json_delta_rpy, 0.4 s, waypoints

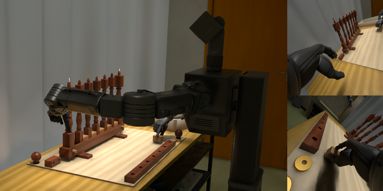R 423 -421 39, 6 23 -97, 26 93 24, 4, tips 14 39 102, 19 78 107, 5 34 54, -9 33 56, -18 33 50. L 495 360 276, -1 -39 -92, -77 59 -24, 54, tips 13 -6 105, 20 -72 106, 5 -72 105, -8 -34 55, -18 -33 50. Base. Camera -300 1483 658, 39 -90 -19, -91 -41 4

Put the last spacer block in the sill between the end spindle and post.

{"right": {"position": {"x": 23.2, "y": 59.6, "z": 57.0}, "rotation": {"roll": 1.1, "pitch": -0.9, "yaw": -11.9}, "grip": 0.00, "thumb": {"thumb_x": 3.6, "thumb_y": 15.7, "thumb_z": -8.0}, "index": {"index_x": -1.6, "index_y": -14.2, "index_z": 0.5}, "middle": {"middle_x": 0.0, "middle_y": -0.5, "middle_z": 0.3}, "ring": {"ring_x": 0.0, "ring_y": -0.1, "ring_z": 0.0}, "little": {"little_x": 0.7, "little_y": 0.0, "little_z": -0.4}}, "left": {"position": {"x": -0.7, "y": 0.1, "z": 0.4}, "thumb": {"thumb_x": 0.1, "thumb_y": -0.1, "thumb_z": 0.0}, "index": {"index_x": 0.0, "index_y": 0.1, "index_z": 0.0}, "middle": {"middle_x": 0.0, "middle_y": -0.2, "middle_z": 0.0}, "ring": {"ring_x": 0.0, "ring_y": -0.1, "ring_z": 0.1}, "little": {"little_x": 0.2, "little_y": 0.1, "little_z": -0.3}}, "base": {"forward": 0.1, "left": -0.2, "turn_left": 0.0}}
